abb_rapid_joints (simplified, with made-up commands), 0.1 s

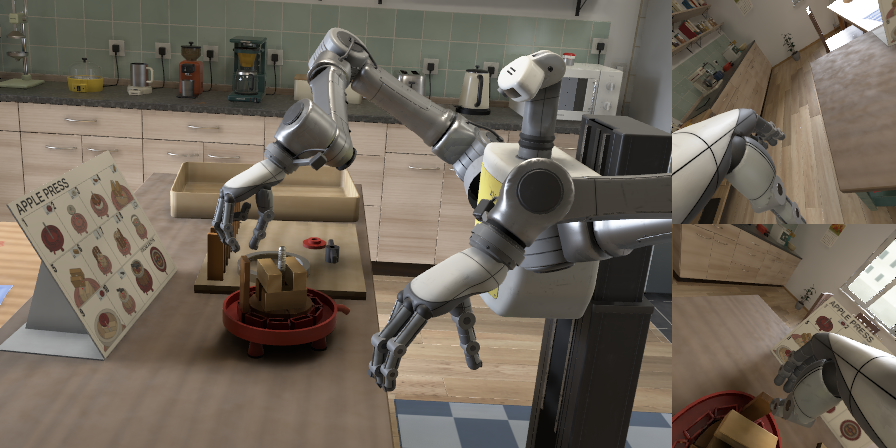R joints 120 35 -97 113 73 -61 95, 589 118 190, 2 2 -100, 95 30 2, 17, tips 16 34 134, 25 67 135, 7 66 135, -11 43 70. L joints 75 146 -74 138 94 -51 38, 342 576 211, 0 0 -100, -94 -34 0, 104, tips 9 10 133, 25 -112 135, 6 -113 135, -11 -113 131. Torso joints 575. Camera 507 1340 625, -6 -95 -31, -100 4 6
T_ROB_R: MoveAbsJ [119.7,35.1,-96.6,113.1,73.5,-60.8,95.2], v10, fine, tool0;
T_ROB_R: g_MoveTo 16.6;
T_ROB_R: Set_thumb [15.8,34.1,134.2];
T_ROB_R: Set_index [25.1,67.4,135.1];
T_ROB_R: Set_middle [6.9,66.5,135.0];
T_ROB_R: Set_ring [-10.6,43.3,70.4];
T_ROB_L: MoveAbsJ [74.9,145.5,-73.9,138.4,94.2,-51.1,38.2], v10, fine, tool0;
T_ROB_L: g_MoveTo 103.7;
T_ROB_L: Set_thumb [8.8,10.0,133.1];
T_ROB_L: Set_index [24.9,-112.4,134.9];
T_ROB_L: Set_middle [6.5,-112.6,135.3];
T_ROB_L: Set_ring [-11.3,-113.2,131.3];
Set_torso [575.4];

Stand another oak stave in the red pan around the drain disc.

T_ROB_R: MoveAbsJ [119.5,40.2,-95.9,113.6,76.6,-56.0,83.6], v300, fine, tool0;
T_ROB_R: g_MoveTo 16.8;
T_ROB_R: Set_thumb [16.3,33.9,134.3];
T_ROB_R: Set_index [25.1,67.5,135.1];
T_ROB_R: Set_middle [6.9,67.0,135.0];
T_ROB_R: Set_ring [-10.6,43.2,71.4];
T_ROB_L: MoveAbsJ [74.9,145.5,-73.8,138.3,94.2,-51.2,38.2], v10, fine, tool0;
